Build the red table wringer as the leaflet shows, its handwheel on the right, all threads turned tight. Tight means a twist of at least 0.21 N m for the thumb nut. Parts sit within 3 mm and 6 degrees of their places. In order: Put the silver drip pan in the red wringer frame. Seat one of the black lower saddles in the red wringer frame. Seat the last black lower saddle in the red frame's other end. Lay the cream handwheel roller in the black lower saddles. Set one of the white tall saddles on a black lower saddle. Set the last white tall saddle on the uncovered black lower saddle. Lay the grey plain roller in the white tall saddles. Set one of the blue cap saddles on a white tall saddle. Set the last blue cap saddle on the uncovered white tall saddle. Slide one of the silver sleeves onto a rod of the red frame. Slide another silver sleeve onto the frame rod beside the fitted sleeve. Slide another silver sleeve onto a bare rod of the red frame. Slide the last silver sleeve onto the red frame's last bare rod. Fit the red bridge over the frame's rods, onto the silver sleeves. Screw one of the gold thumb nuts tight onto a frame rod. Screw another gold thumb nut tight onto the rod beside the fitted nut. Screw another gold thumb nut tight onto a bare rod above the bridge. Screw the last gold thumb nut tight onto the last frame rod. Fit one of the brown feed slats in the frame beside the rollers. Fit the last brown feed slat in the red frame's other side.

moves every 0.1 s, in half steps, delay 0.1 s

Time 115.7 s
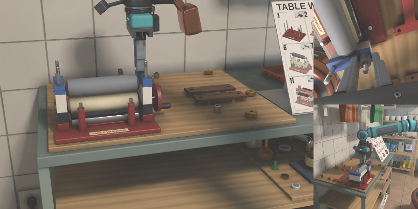C521 R489565482500600500482500598024

R518436499
R546426502
R580446505
R608484510
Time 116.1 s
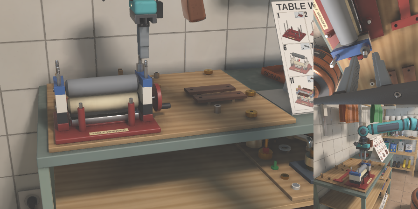C521 R495555483500600501482499598024

R624528511500500500508
R626556509
R624572509
R622580509500500500500
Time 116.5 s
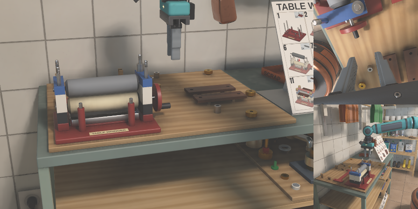C521 R514562484500600500482500598032

R616588509
R610592508
R594590507
R571578503
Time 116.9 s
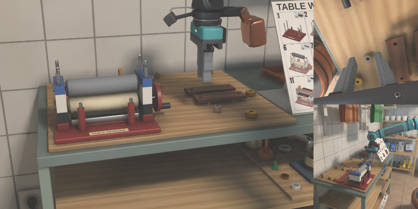C521 R532577486499600500482500598032

R545556500
R524532500
hold
hold
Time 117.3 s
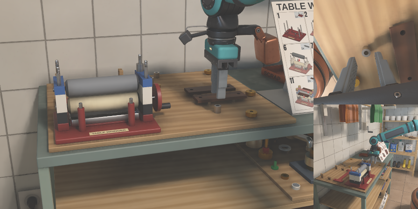C521 R537584486500600500482500598032

hold
R500498498
hold
hold
R500498498
R498498498
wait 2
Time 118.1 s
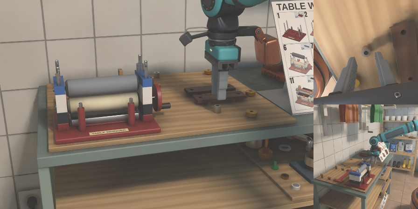C521 R537585486500600500482500598032

hold
hold
R502508500
R502518500
R502532500
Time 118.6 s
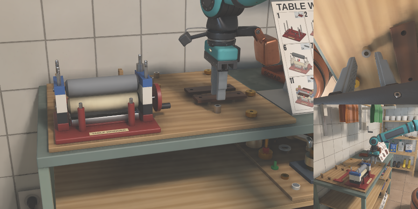C521 R537585486500600500482500598032

R500536498
R502536498
R502530498
R502520498
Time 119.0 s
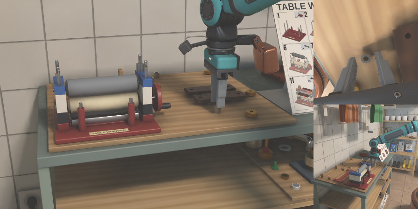C521 R537591486500600500482500598032

R500510498
R500504498
hold
R502498500500500500481
